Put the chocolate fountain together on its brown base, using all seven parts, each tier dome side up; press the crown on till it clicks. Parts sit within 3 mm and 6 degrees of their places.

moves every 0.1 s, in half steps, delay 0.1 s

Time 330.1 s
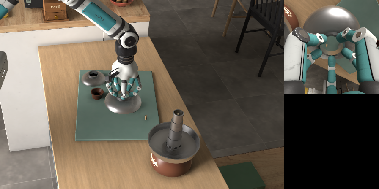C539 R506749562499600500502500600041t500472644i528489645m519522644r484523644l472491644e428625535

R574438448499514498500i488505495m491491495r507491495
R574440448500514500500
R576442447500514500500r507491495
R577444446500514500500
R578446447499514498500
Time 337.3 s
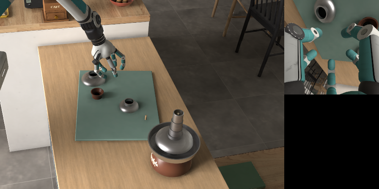C539 R484770626531595500458514589067t500458646i540487647m524533647r475533646l460487646e417640572

R439534580499482533500
R440534581497484531500
R442538577498486528500
R447546571500490521500
R457550554500496513500
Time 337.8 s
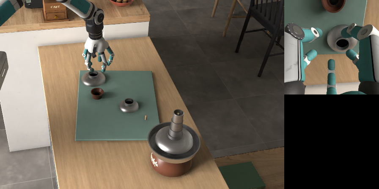C539 R468781648504600500443502582067t500458646i540487647m524533647r475533646l460487646e418658583

R475546529
R491534508
R497514500
hold
R499496498
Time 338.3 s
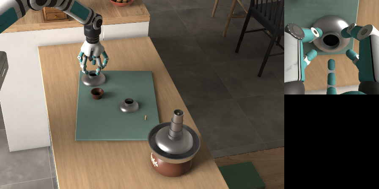C539 R464790654500600500442500581067t500458646i540487647m524533647r475533646l460487646e418666586

hold
R500500500
R501506504500498500500
R501516507
R498530504
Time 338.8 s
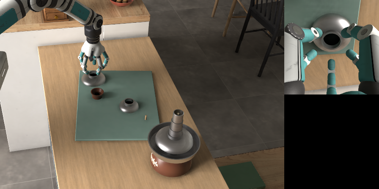C539 R464792655500600500441500581067t500458646i540487647m524533647r475533646l460487646e418668587

R497534500
R499530498
R499518498
R497508497
hold
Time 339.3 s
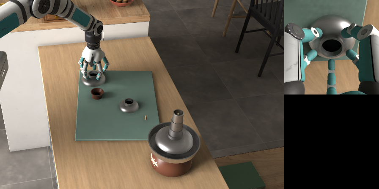C539 R464799655500600500441500581067t500458646i540487647m524533647r475533646l460487646e419674588

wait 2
Rt500502500i497501500m498497500r502499500l502501500
Rt500506500i494502500m496494500r504496500l505502500
Rt500509500i491503500m494492500r506493500l509503500
Rt500511500i490503500m497495500r506491500l511503500
Rt500504500i495501500m497495500r502496500l504501500
